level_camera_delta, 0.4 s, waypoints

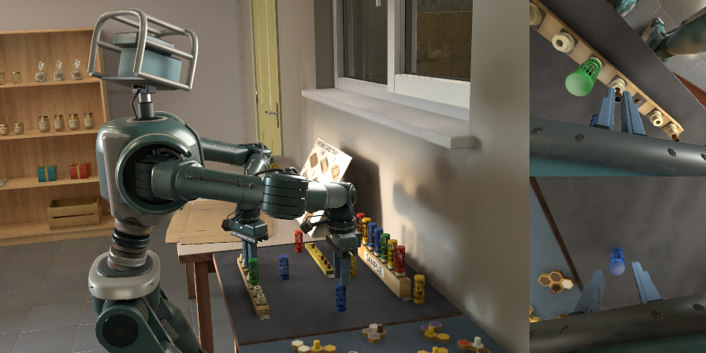R 161 583 1361, -1 100 0, -18 0 98, 41. L -68 599 1524, 0 100 1, -63 -1 77, 10. Base. Camera 670, -1 23 97, 100 5 0

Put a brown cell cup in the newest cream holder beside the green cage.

R498507500 L500503500500500500498 B500500500
